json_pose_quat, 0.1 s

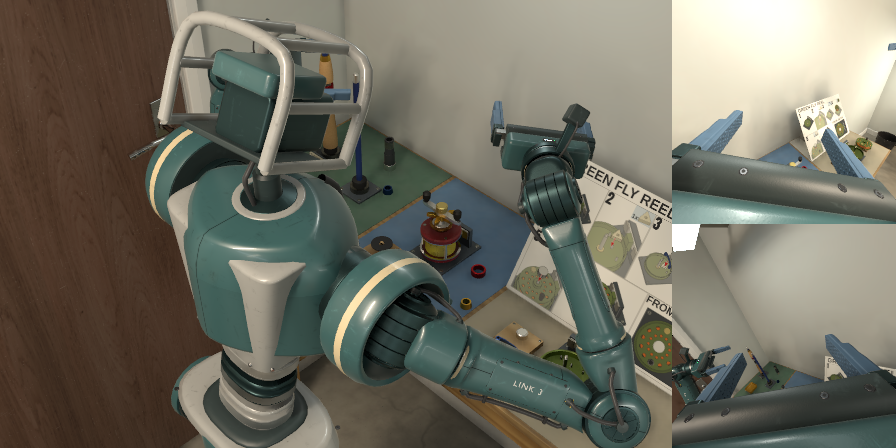R 410 -154 555, 72 69 -7, 68 -72 -14, 110. L 410 286 442, 80 -59 -10, -60 -77 -23, 110. Base. Camera -534 -838 1336, 48 59 -65, 75 -66 -4
{"right": {"position": [0.410, -0.154, 0.555], "rotation": [0.298, -0.696, -0.225, -0.614], "gripper": 0.110}, "left": {"position": [0.410, 0.286, 0.442], "rotation": [0.135, 0.674, -0.312, 0.656], "gripper": 0.110}, "base": [0.000, 0.000, 0.000]}

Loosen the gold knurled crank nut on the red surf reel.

{"right": {"position": [0.410, -0.155, 0.555]}, "left": {"position": [0.421, 0.260, 0.445], "rotation": [0.151, 0.674, -0.344, 0.635]}}
